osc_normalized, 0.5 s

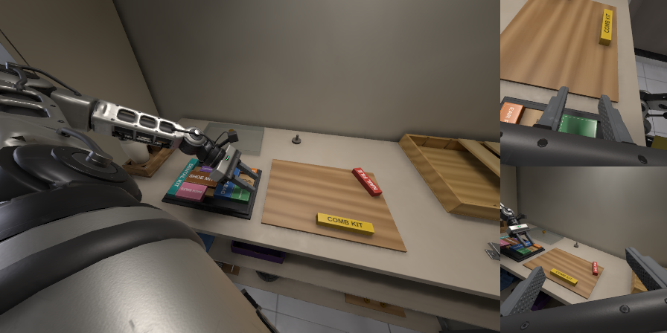R 283 -287 330, 60 80 -7, 74 -52 43, 110. L 352 273 86, 39 -69 -61, -87 -49 -1, 42. Base. Head 42 44. Camera 101 55 474, 54 48 -69, 67 -74 0

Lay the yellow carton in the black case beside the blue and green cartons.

[0.000, 0.000, 0.000, 0.000, 0.000, 0.000, -1.00, 0.263, -0.589, 0.013, 0.007, 0.016, -0.011, 0.24, 0.000, 0.000, 0.000, 0.000, 0.000]
